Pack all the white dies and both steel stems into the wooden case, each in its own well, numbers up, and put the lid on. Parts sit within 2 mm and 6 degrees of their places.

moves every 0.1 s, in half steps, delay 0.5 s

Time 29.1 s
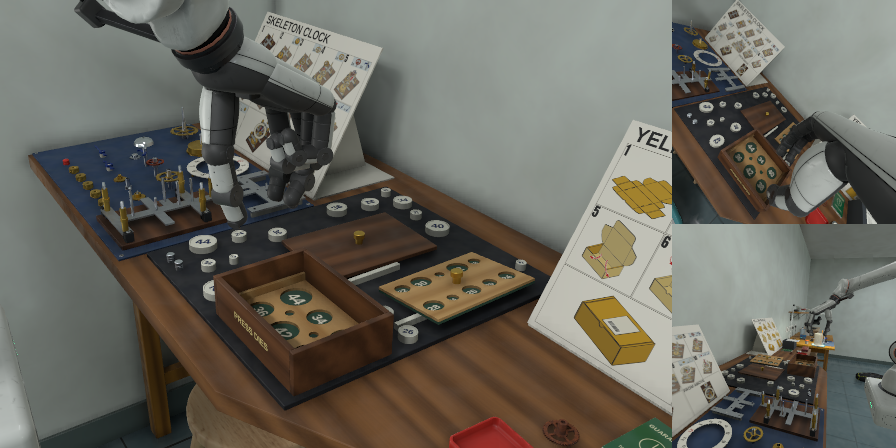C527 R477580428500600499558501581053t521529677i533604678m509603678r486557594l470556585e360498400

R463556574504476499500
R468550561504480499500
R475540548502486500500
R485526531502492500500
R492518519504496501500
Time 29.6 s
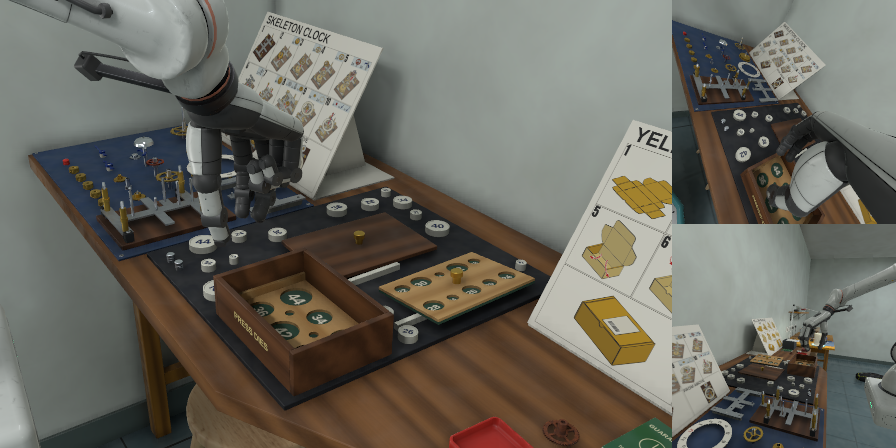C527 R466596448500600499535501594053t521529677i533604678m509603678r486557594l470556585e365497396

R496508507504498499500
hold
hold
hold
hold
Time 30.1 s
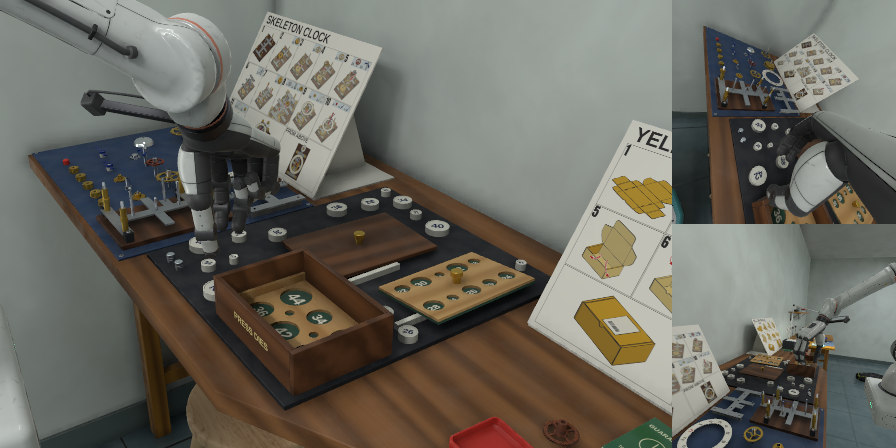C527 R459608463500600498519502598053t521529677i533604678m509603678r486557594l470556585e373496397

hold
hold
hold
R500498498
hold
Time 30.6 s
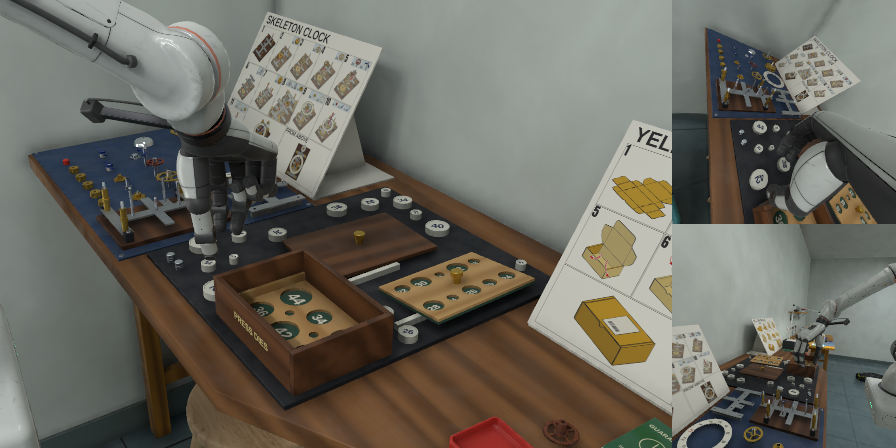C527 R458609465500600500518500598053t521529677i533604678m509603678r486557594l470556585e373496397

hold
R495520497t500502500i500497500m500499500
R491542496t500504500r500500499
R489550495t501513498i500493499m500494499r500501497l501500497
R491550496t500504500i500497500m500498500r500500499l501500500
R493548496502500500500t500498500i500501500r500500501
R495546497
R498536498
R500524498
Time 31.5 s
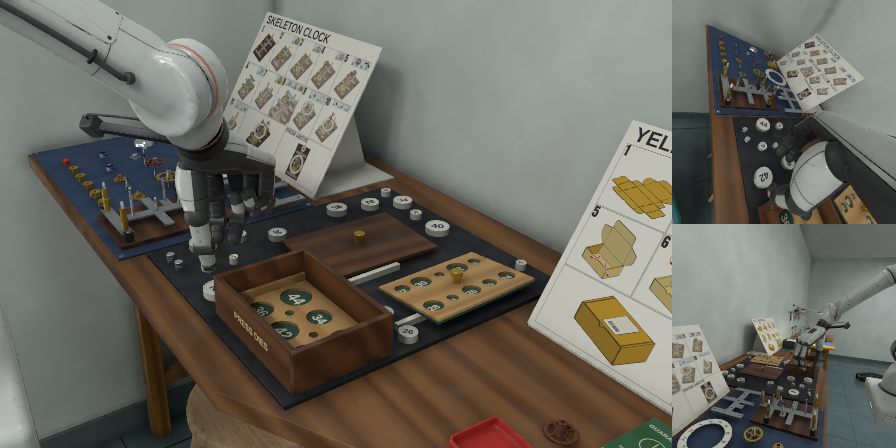C527 R457615464500600500518500598048t521532677i533601678m509602678r486557594l470556585e375496398

R500514498
R500508498
R500504500
R498504500
hold
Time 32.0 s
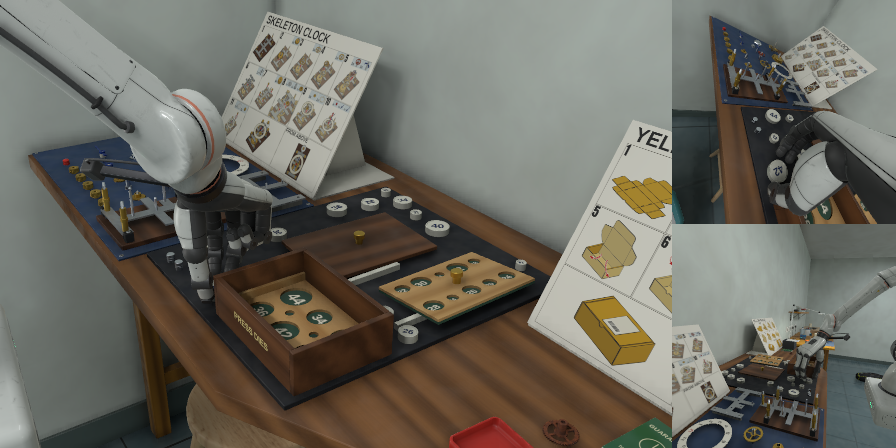C527 R456627464499600501518499598047t521533676i533601678m509601678r486557594l470556585e382496401

hold
R498502498
R498504498
Rt500499501
hold
hold
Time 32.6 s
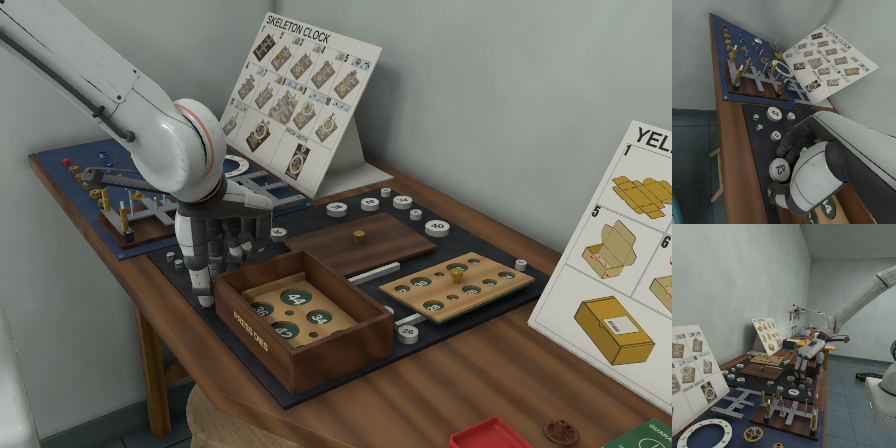C527 R456629464500600501518499598047t521533676i533601678m509601678r486557594l470556585e384496401

R500502500t501500500
R500498502t500504500i500497500m500498500r500500498l500500499
Rt500505499r500500496l500500496
R500498500t500505499m500498500r500500496
Rt500504499i500497499m500497499r500500496l501501496
Rt500498501i500498500m500498500r500500503l500500503
Rt500500501m500499500
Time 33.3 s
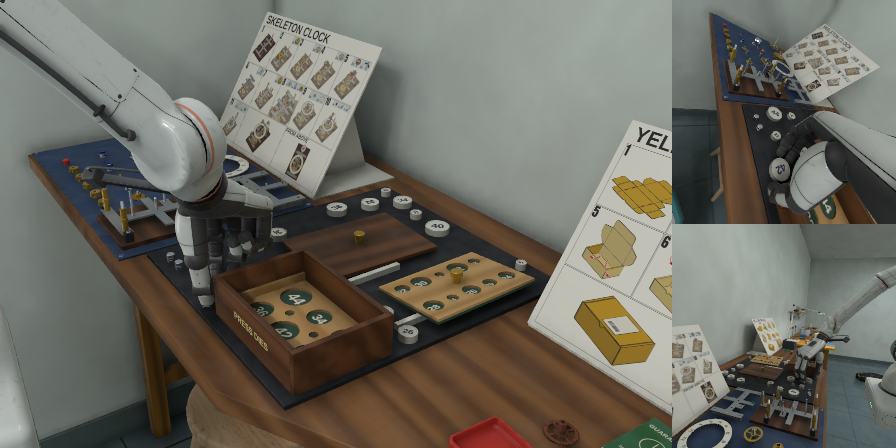C527 R456629464500600500518500598047t521533677i533601678m509600678r486557594l470556585e384496401

Rt500502500i500499500m500499500r500501500l501500500
Rt500505499i500497500m500498500r500500496l501501496
Rm500497500r500500496
Rr500500496l500501497
Rt500504499i500497499m500497499r500501496l500501497
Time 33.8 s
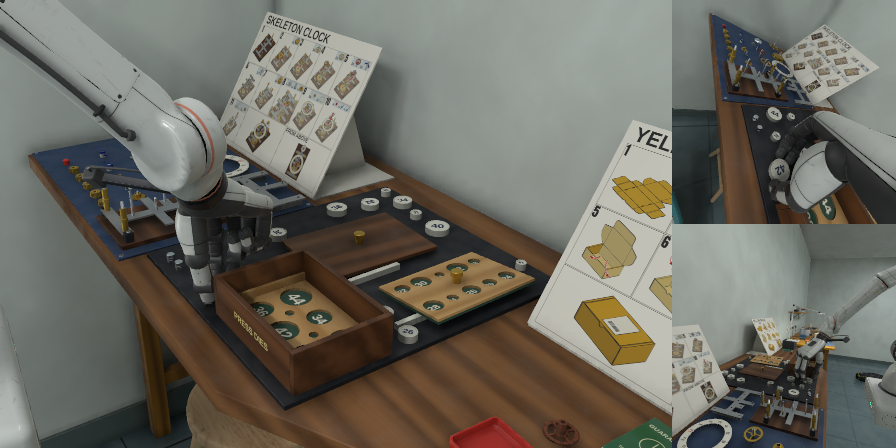C527 R456629464500600501518499598039t521537676i533597678m509597678r486557591l470556582e384496401

Rl500501497
Rr500501498
R500488498r499502498
R500468498
R500442498
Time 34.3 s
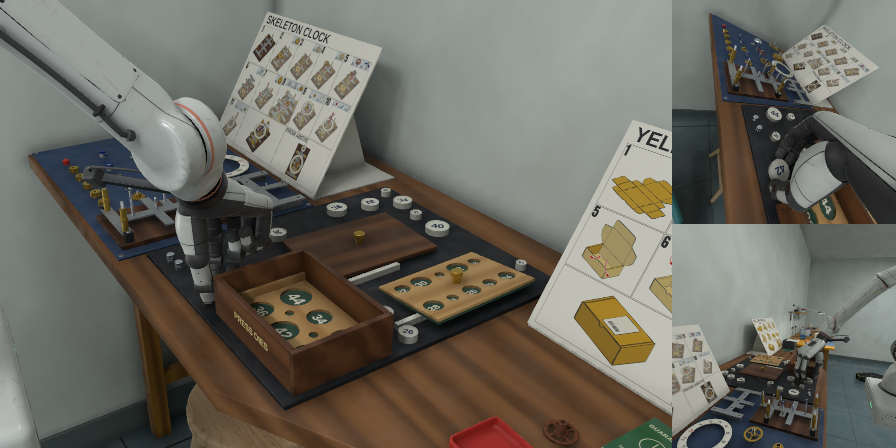C527 R456629464500600501518499598036t521539676i534595678m509596678r486557587l470557579e384496401

R503416495500498500500
R519414480500492500500
R541430454500484502500
R559464435500478502500
R572496424500474502500
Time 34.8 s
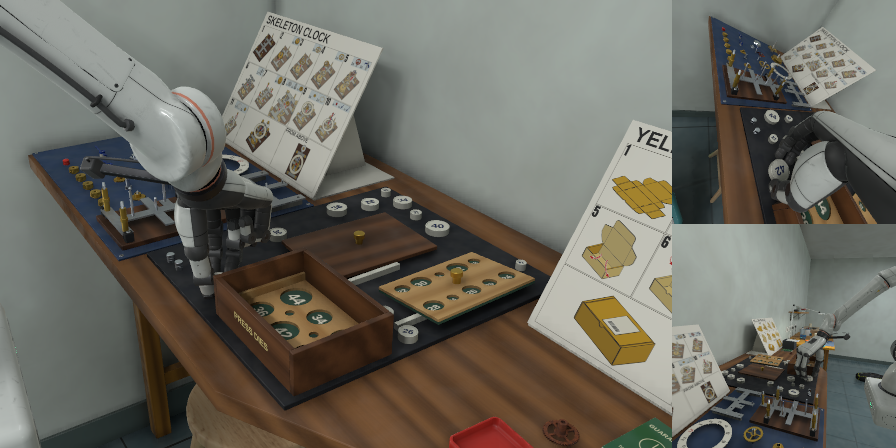C527 R456624464500600501518499598035t521538676i534595678m509596678r486559584l469558576e382496400

R573522422497472503500
R570536423498472502500
R559544435498476502500
R543550454498482502500
R524546475496490499500
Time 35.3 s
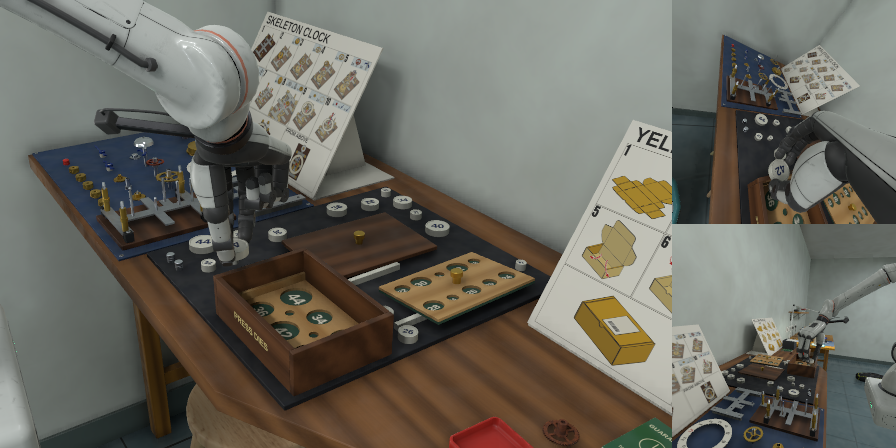C527 R466607453501600502505498600035t521538676i534595678m509596678r486559584l469558576e378496399

R509532488
R500516498
R498506500
Rt501505500
hold
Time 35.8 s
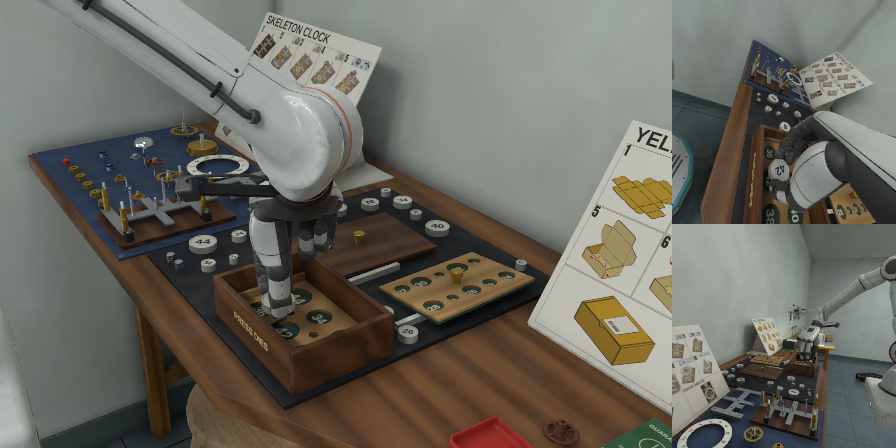C527 R481618437499600502483498599035t521538676i534595678m509596678r486559584l469558576e403499400

hold
hold
hold
hold
R498506500
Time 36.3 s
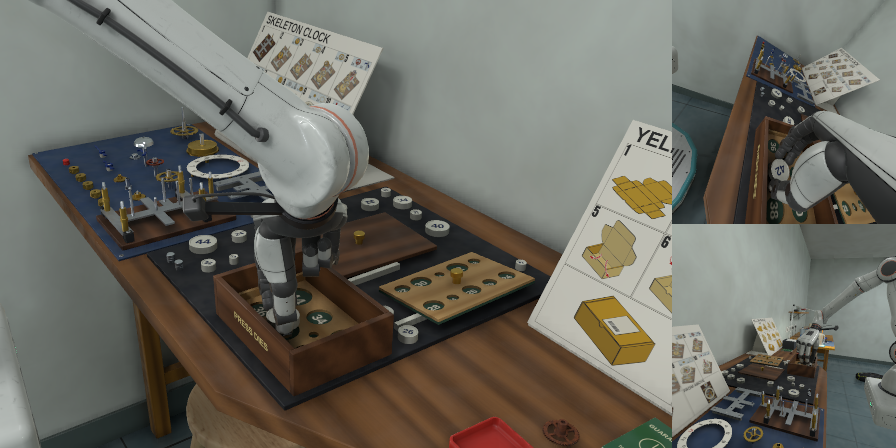C527 R482621436500600500483500599035t521538677i534595678m509596678r486559584l469558576e407500400

R498512502
R498512502
R500508500
R500504498
hold
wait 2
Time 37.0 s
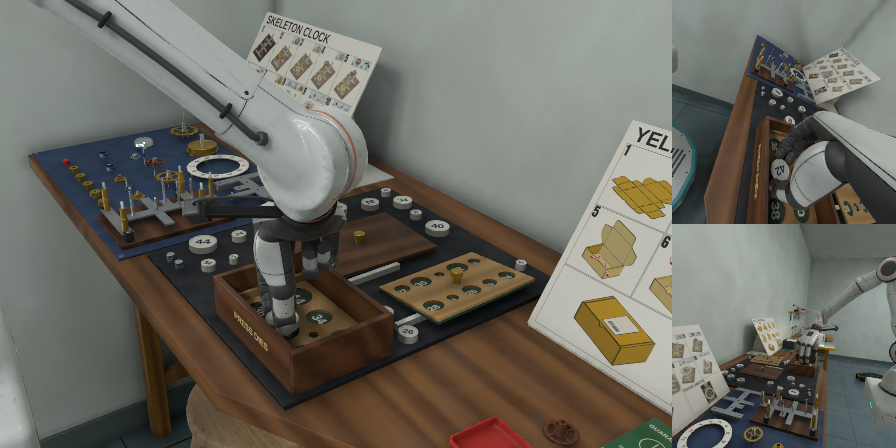C527 R481623437500600500483500599035t522539677i534595678m509596678r486559584l469558576e408501401

hold
Rt501504499i499499500
R498500500t500501500i500499500m500499500
Rt500499500i500501500m500501500
Rt500499500i500501500m500502500
Rt500498500i500502500m500502500
Rt500496500i500503500m500503500r500500501l500500501
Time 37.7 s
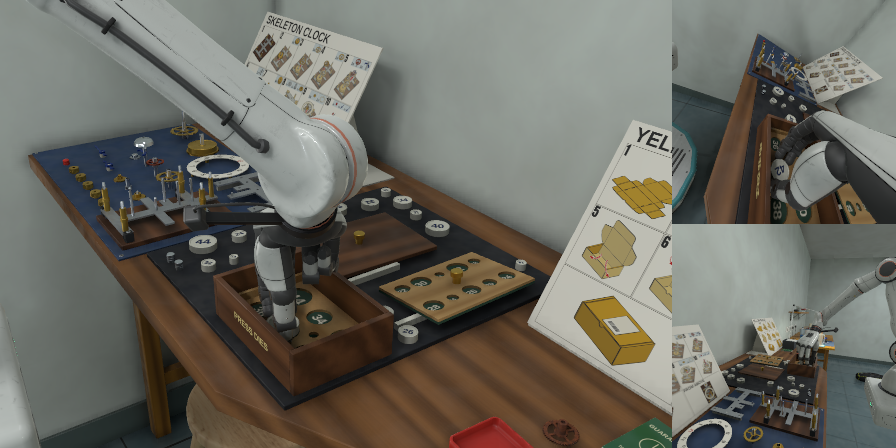C527 R481624436500600500483500599035t522539677i534595678m509596678r486559584l469558576e408501401

Rm500502500r500498504l501498503
Rm500501500r500497505l501498504
Rr500497505l501498505
Rr500499504l501499505
R498494500t500500499r500500503l500500503
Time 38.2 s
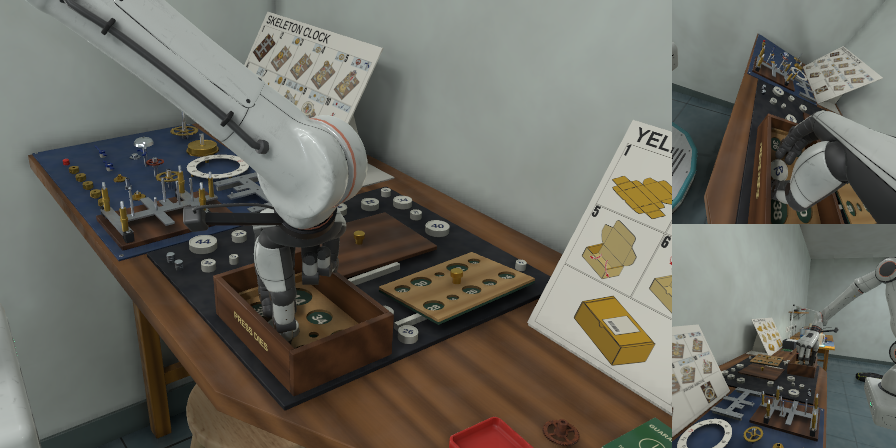C527 R481624437500600500483500599038t522537677i534596678m509598678r486559584l469558576e408501401

R498478502r500501502l500500502
R498458508r500501502
R493442531500504500500
R487436559500508500500
R482446582500510500500r500500501
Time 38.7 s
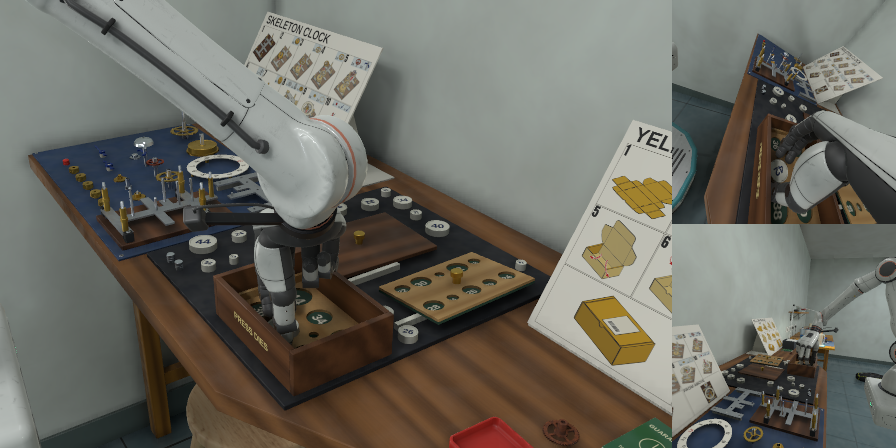C527 R481624437500600500483500599044t522534677i534599678m509599678r486556591l470555583e408501401

R479462596500510500500
R478476602502512500500
R479488604502512500500
R479514596502512498500
R481538588504510499500
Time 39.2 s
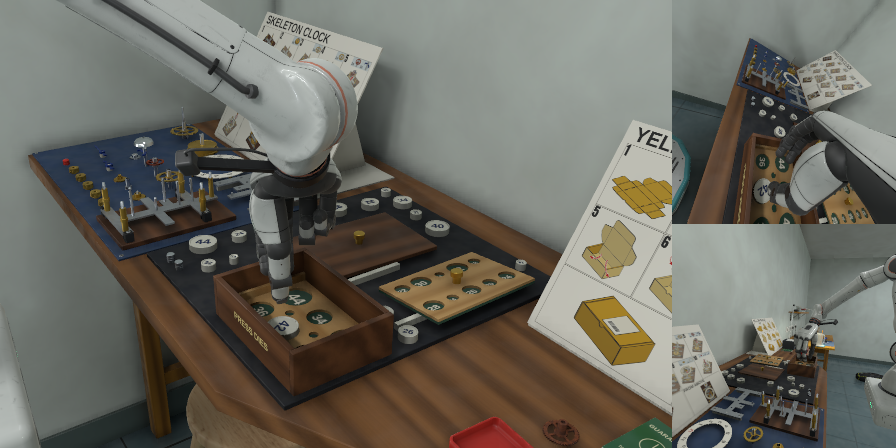C527 R480611446500600500487500599044t522534676i534599678m509599678r486557593l469555584e401499402

R488554553504506499500
R495558521504504499500
R497546503
R498528498
hold
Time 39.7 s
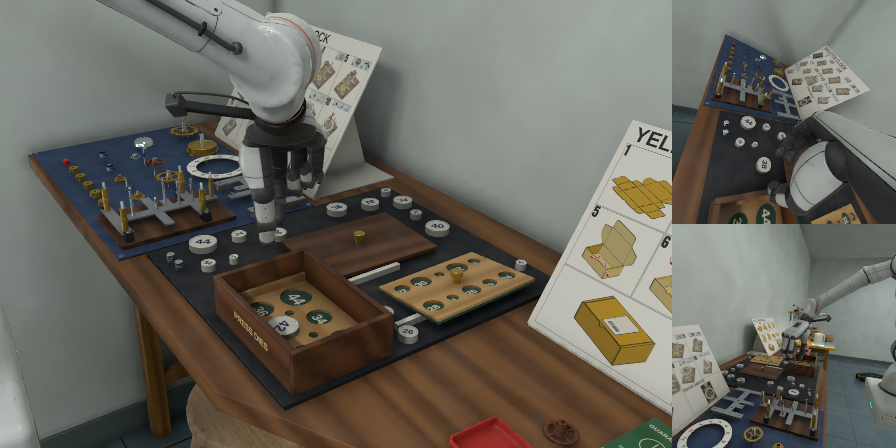C527 R475608471499600499497501600044t522534676i534599678m509599678r486557594l469555584e395498405

R500502498
hold
hold
hold
R490516498
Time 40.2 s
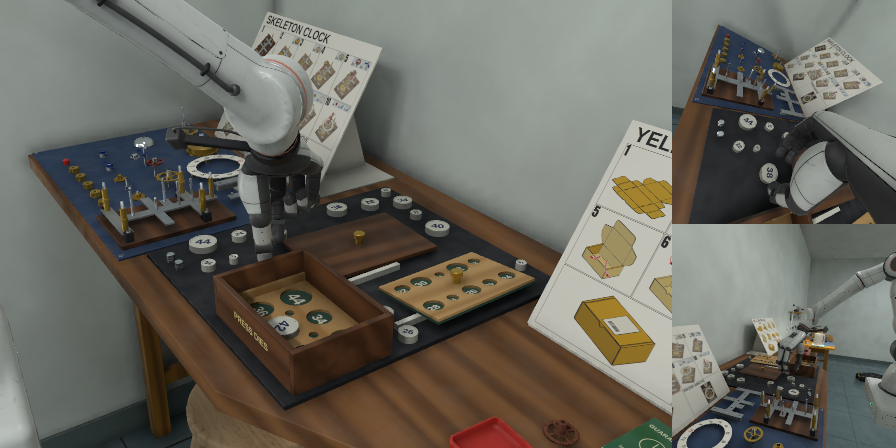C527 R473621478499600500500500600044t522534676i534599678m509599678r486557594l469555584e401499409

R484534497
R488534497
R496524499
R498514498
R498508498
R500504498
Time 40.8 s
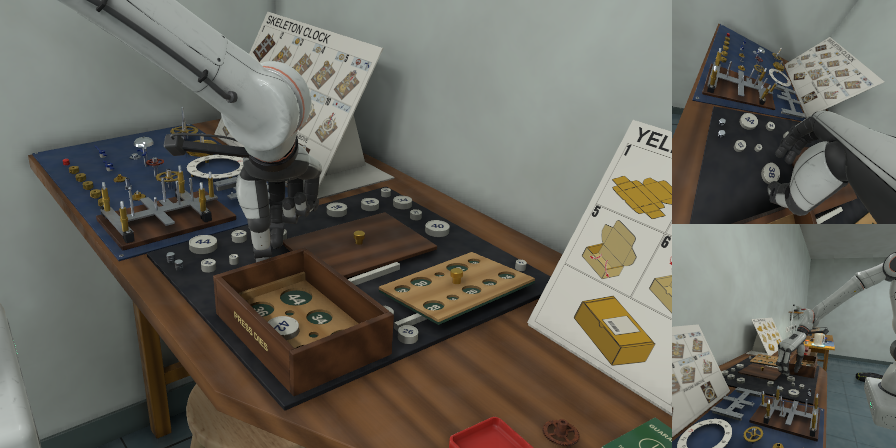C527 R472623478499600501500499600044t522534676i534599678m509599678r486557594l469555584e401499409

R500504500
hold
R498502498
hold
Rt500504500i500498500m500498500r500501498l501501498
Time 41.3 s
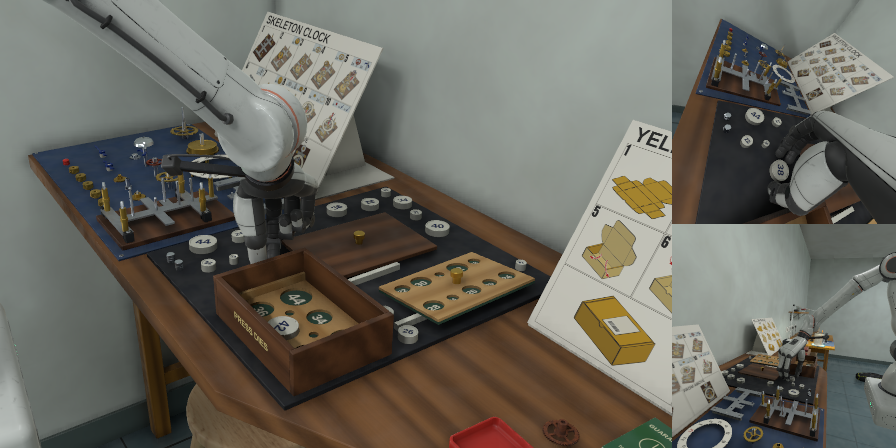C527 R471629478500600501500499600044t522534676i534599678m509599678r486557594l469555584e404500411

Rr500500496l501501496
R500500500r500500496
R500498502t500504500i500498500m500498500r500500496l501501496
Rt500504499r500500496l500501497
Rt500504499i500498499m500498499r500501496l500501497
Ri500498500m500498500r500501497l500501498
Rm500498500r500502498
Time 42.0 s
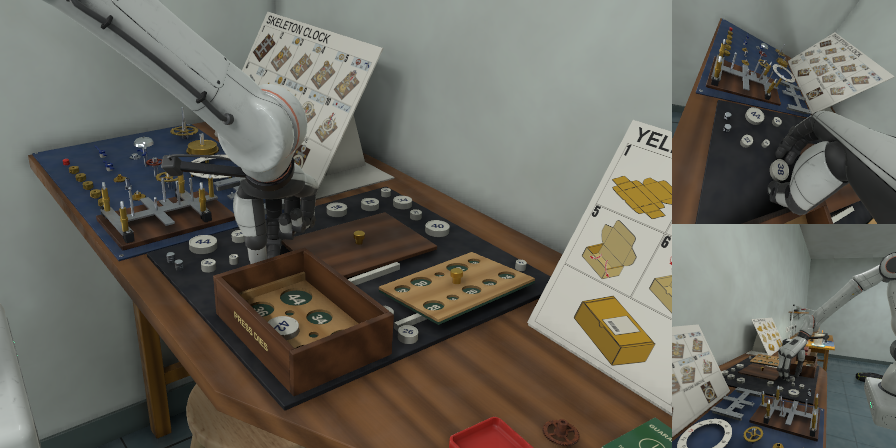C527 R471629478500600500500500600041t522535676i534597678m509598678r486557591l470556581e404500411

Rt499501501i500497501m500497501r500499508l501498508
Ri500496500m500496500
Rt499497501i500495500m500501500
Rt500501500i500499500m500499500l500500501
Rt501505499i499499499m500498499r500501497l500500497
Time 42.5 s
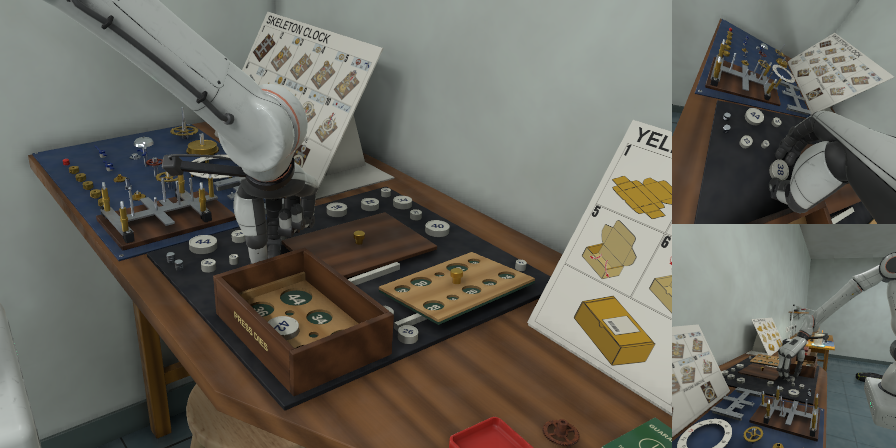C527 R471629479500600501500499600034t522540675i534594678m509595677r486558585l469558577e404500411

Rt501504499i500500499r500500496
Rt501505499i500499499r500500496l501500496
Rt500504499i500498500r500501496l501501497
Rl500501497
Rr499501498
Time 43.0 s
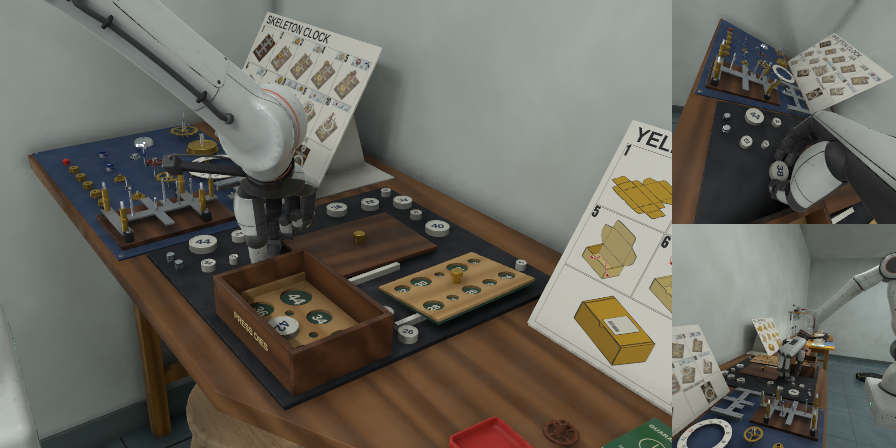C527 R471629479500600501500499600033t521538677i534591678m509593678r486557593l470556585e404500411

hold
R498488498
R498468498
R501442496m500498500r500501499l501500499
R502416492r500501498
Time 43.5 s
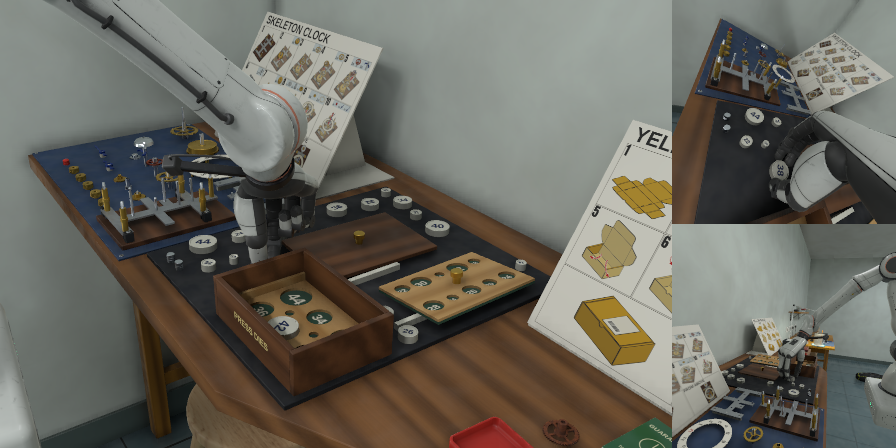C527 R471629479500600501500499600031t522540676i534592678m509593678r486558587l470557579e404500411

R510414472496504499500t500504499
R522436439492508500500t500505499m500497499l500501499
R529468416487512501500r500501499l500501499
R536496403485514503500l500501499
R536516403485516503500r500501499
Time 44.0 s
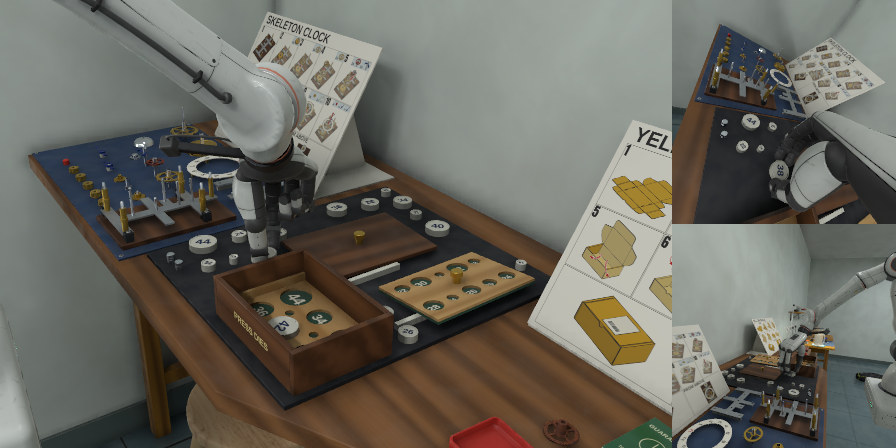C527 R471620478500600501500499600031t522540676i534592678m509593678r486558586l470557578e400499409

R539526400483516502500
R536530403483514502500
R536532401483514502500
R532528409483514502500
R526522428487510501500
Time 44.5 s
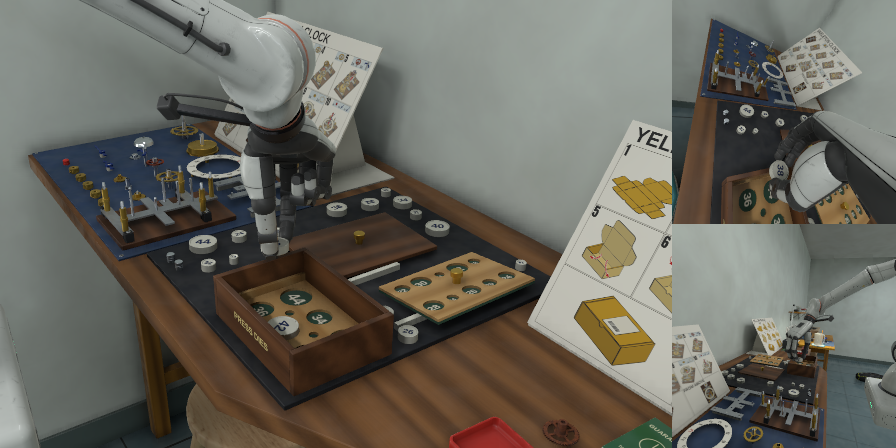C527 R478610459499600493510507599031t522540676i534592678m509593678r486559585l469558577e392497404

R519518449492506500500
R511516468494504499500
R506508483
hold
hold
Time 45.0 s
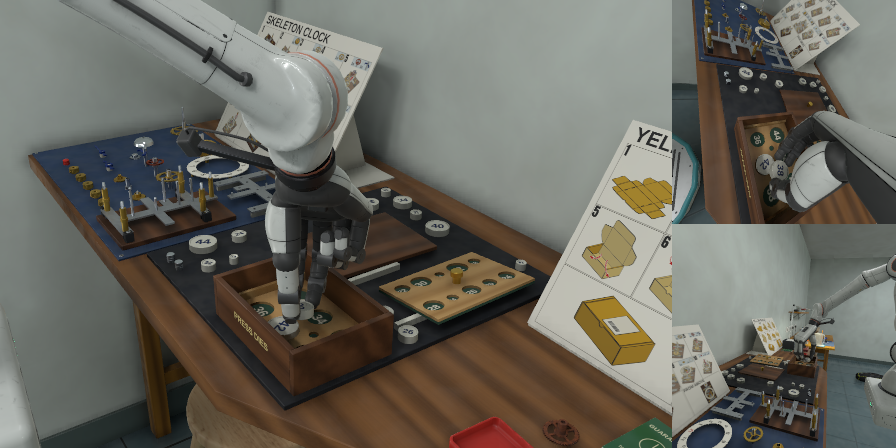C527 R487617433494598481523520595031t522540676i534592678m509593678r486560584l469558577e398498402

R498500500498500500500
R498500500
hold
hold
R498506498
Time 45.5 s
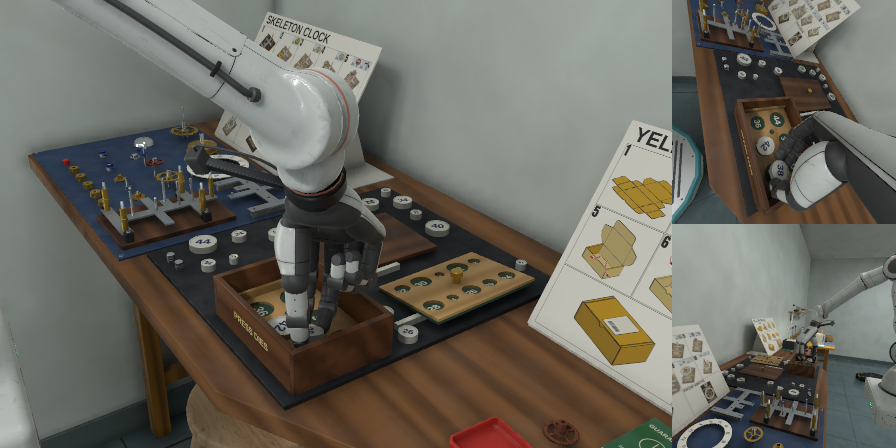C527 R490620427494597478526523594031t522540676i534592678m509593678r486560584l469558577e401499401

R497512493500500502500
R499514494
R500510498
hold
R498502500
R498500500
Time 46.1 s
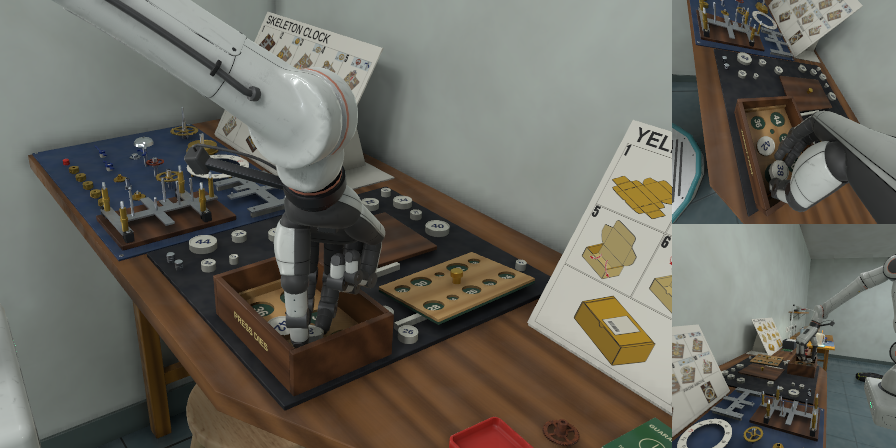C527 R490620427494597477526524594031t522540676i534592678m509593678r486560584l469558577e401499401

hold
hold
hold
Rt501504499m500498499
Rt500501500i500499500m500499500
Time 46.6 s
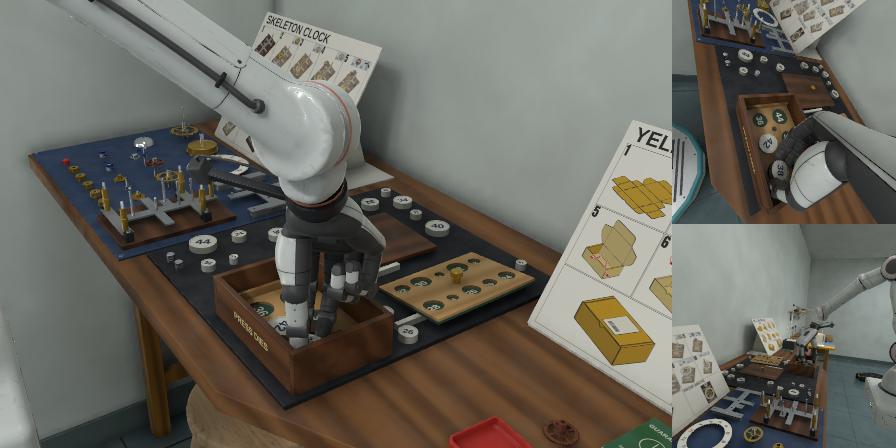C527 R490623426493597477525524594031t522540676i534592678m509593678r486560584l469558577e403499401

Rt500499500i500501500m500501500
R498500500t500499500i500502500m500502500
Rt500498500i500502500m500502500
Rt500497500i500503500m500503500
Rt500498500i500504500r500499503l500499502
Ri500503500r500497505l501497504
Rr500497505l501498505
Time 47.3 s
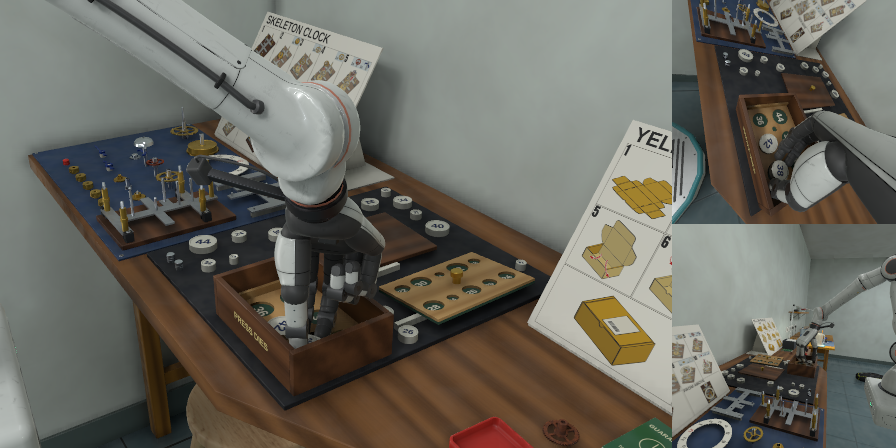C527 R490623426493597477525524594032t522539676i534592678m509593678r486560584l469558577e403499401

Rr500500503
R500494500t500497500i500503500m500503500r500500502l500500502
R500478500i500504500r500500503l500500502
R501462504r500500503l501500502
R512446521500498498500i500501500l501500502
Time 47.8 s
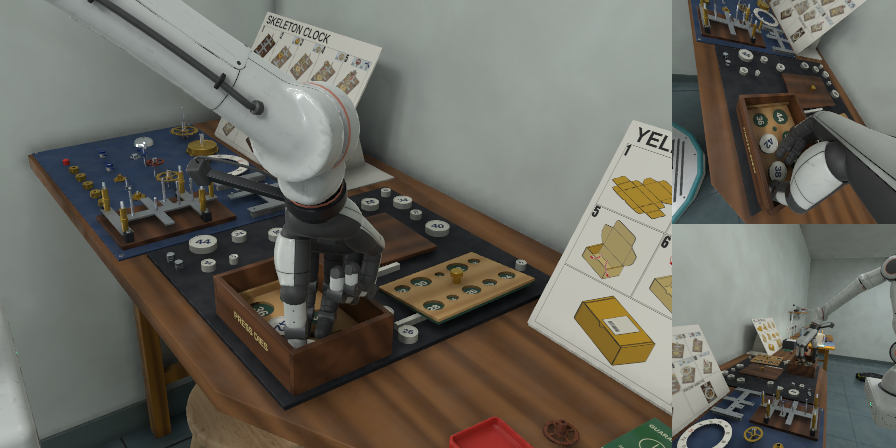C527 R490623426493597477525524594039t521536676i534596678m509597678r486558587l469557579e403499401

R523440542502496498500
R538454562504494499500i500499500r500500501
R546478578506494499500
R549498583506494499500
R550506587508494500500
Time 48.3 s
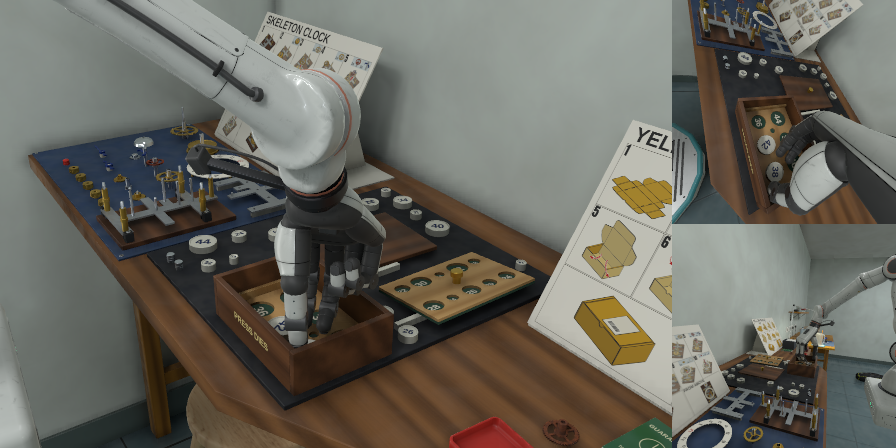C527 R490619426493597477525524594045t521534676i534600678m509600678r486557592l469556583e401499401

R551512585509492498500
R551514583509492496500
R551514585511492496500
R549514585511492498500
R549514583511492498500
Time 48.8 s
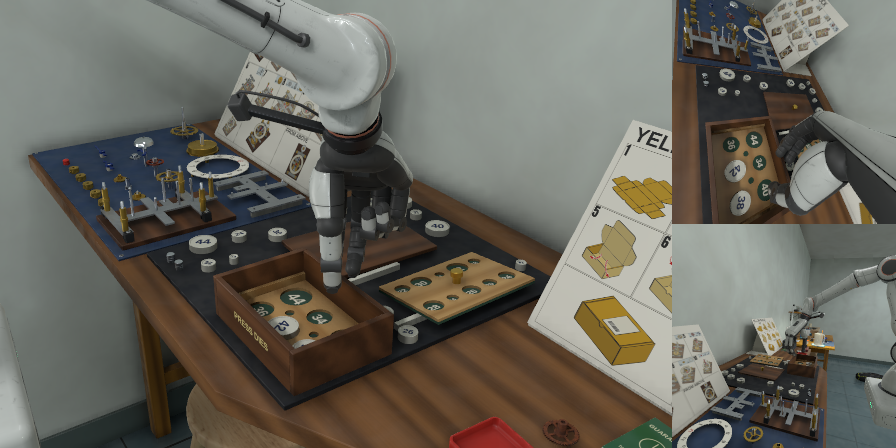C527 R501609444496598480520520596045t521534676i534600678m509600678r486557594l470555585e408501405

R549514583511492496500
R549514583509494496500
R549514585509494496500
R551514585511492496500
R551514583511492498500
